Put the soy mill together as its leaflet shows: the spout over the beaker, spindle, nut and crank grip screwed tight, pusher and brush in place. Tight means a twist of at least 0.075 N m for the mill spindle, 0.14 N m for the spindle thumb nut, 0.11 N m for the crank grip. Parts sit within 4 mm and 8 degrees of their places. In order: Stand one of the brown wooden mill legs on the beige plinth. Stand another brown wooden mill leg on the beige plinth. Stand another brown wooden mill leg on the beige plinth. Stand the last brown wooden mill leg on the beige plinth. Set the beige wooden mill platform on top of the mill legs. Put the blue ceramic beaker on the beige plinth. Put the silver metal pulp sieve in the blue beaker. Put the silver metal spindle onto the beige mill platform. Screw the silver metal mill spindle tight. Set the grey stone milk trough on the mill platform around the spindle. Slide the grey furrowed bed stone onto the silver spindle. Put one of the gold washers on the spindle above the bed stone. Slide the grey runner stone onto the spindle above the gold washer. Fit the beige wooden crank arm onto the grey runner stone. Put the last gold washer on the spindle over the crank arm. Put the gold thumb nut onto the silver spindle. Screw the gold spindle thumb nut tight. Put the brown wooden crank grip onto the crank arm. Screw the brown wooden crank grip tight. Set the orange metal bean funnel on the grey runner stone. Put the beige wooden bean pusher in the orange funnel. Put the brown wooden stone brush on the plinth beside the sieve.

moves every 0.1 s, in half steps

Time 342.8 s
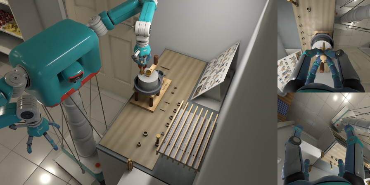C549 R404729382499600501561500580126t500427623i572500623m500572623r428500623e336694369 L507723496500600499405500469012t500512623i513500623m500487624r487500623e513673569

L504460580
L503482567
L499504548
L499520526
L501520510
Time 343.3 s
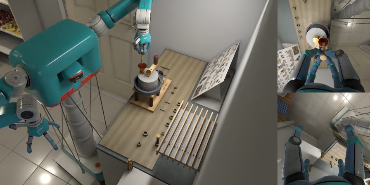C549 R404728382499600501561500580126t500427623i572500623m500572623r428500623e336694369 L507720512500600500405500469012t500512623i513500623m500487624r487500623e508675584

L501510503
hold
hold
L499498502
L499502502
L499504502499500497500
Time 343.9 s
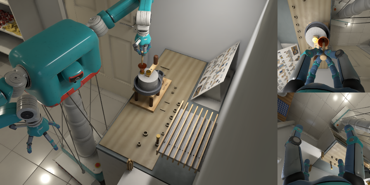C549 R404729382499600501561500580126t500427623i572500623m500572623r428500623e336694369 L508722513500600500405500469012t500512623i513500623m500487624r487500623e508676584

L498504499
L498504499499500497500
L499508502
L499508502
L499508502
